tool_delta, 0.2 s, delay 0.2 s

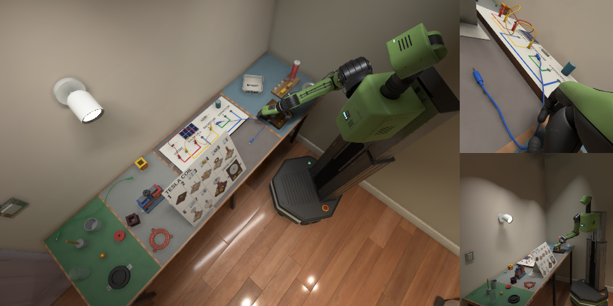R 225 1205 802, -7 100 -2, -98 -7 20, 13, tips 17 27 106, 17 68 108, 6 43 74, -10 40 66. Base. Camera 1238, 1 90 44, 100 -1 0

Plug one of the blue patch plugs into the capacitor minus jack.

R518560486491511514501t500500500i500499500m500500500r500500500 B500500500
